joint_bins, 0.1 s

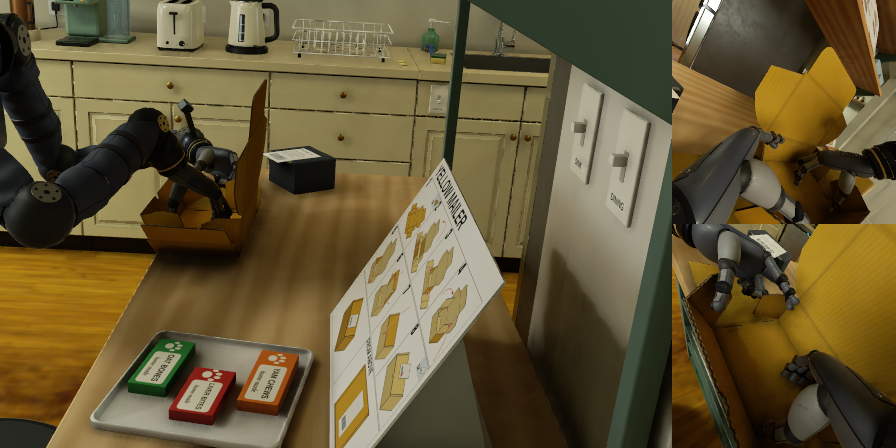R joints 60 22 -72 106 41 -80 47, 494 22 880, -7 -4 -100, 86 50 -8, 65, tips 15 7 124, 21 86 125, 4 86 125, -12 88 122, -28 90 109. L joints 6 25 2 100 98 -59 10, 507 157 935, -8 -97 -23, -99 11 -12, 96, tips 15 12 123, 24 -106 124, 6 -107 125, -9 -41 66, -22 -39 60. Torso joints 677. Base. Camera 752 -1356 1425, 1 94 -35, 100 1 5

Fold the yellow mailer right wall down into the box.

128 128 127 127 127 129 128 174 128 128 128 128 128 128 128 128 128 128 128 128 128 128 128 128 128 128 127 128 128 128 255 128 128 128 128 128 128 128 128 128 127 128 128 128 128 128 128 128 128 128
